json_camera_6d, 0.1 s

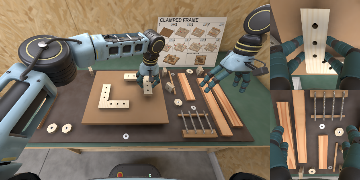R 336 -13 431, 0 77 64, -100 0 0, 112, tips 19 -66 131, 19 66 131, -19 66 131, -19 -66 131. L 62 -34 568, 0 61 79, -100 0 0, 33, tips 19 24 130, 19 -25 131, -19 -25 131, -19 25 131. Base. Head 0 52. Camera 528, 0 -61 -79
{"right": {"position": [0.336, -0.013, 0.431], "rotation": [0.001, 0.643, -0.766, -1.000, 0.001, 0.000], "gripper": 0.112, "thumb": [0.019, -0.066, 0.131], "index": [0.019, 0.066, 0.131], "middle": [-0.019, 0.066, 0.131], "ring": [-0.019, -0.066, 0.131]}, "left": {"position": [0.062, -0.034, 0.568], "rotation": [-0.002, 0.789, -0.615, -1.000, -0.001, 0.002], "gripper": 0.033, "thumb": [0.019, 0.024, 0.130], "index": [0.019, -0.025, 0.131], "middle": [-0.019, -0.025, 0.131], "ring": [-0.019, 0.025, 0.131]}, "base": [0.000, 0.000, 0.000], "head": [-0.001, 0.907]}

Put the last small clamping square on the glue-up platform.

{"right": {"position": [0.336, -0.013, 0.431], "rotation": [0.001, 0.643, -0.766, -1.000, 0.002, 0.001], "gripper": 0.112, "thumb": [0.019, -0.066, 0.131], "index": [0.019, 0.066, 0.131], "middle": [-0.019, 0.066, 0.131], "ring": [-0.019, -0.066, 0.131]}, "left": {"position": [0.061, -0.033, 0.573], "rotation": [0.007, 0.799, -0.602, -1.000, 0.006, -0.004], "gripper": 0.019, "thumb": [0.019, 0.004, 0.123], "index": [0.019, 0.008, 0.116], "middle": [-0.019, 0.007, 0.117], "ring": [-0.019, -0.007, 0.117]}, "base": [0.000, 0.000, 0.000], "head": [0.001, 0.908]}
